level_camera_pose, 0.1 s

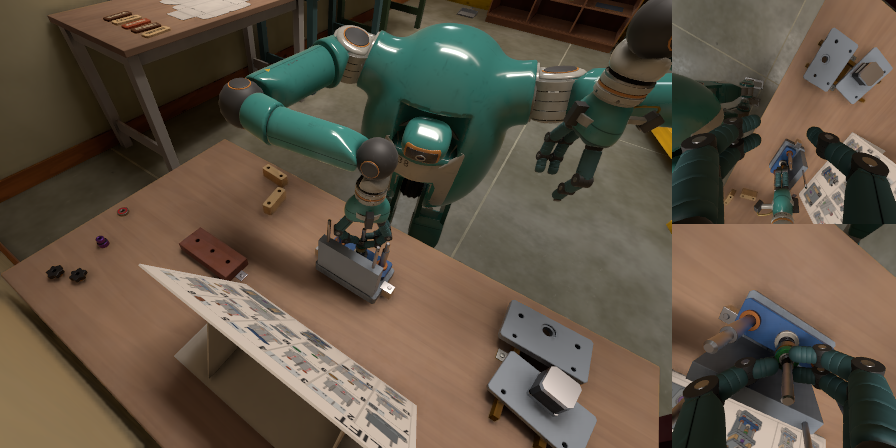R 88 582 452, -1 100 0, 100 1 1, 9, tips 0 -14 129, 12 13 130, -12 13 130. L 390 349 423, 0 100 1, -14 1 -99, 50, tips 0 34 146, 12 -33 147, -12 -33 146. Base. Camera 682, 4 75 66, 100 -6 0
R522646363499600500600501501009t500500500i500500500m500500500 L597587356500600501486501401050t500500500i500500500m500500500 B500500500

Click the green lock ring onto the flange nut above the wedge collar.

R522649363499600500600501501010i500500501m500500501 Lt500499500m500501500
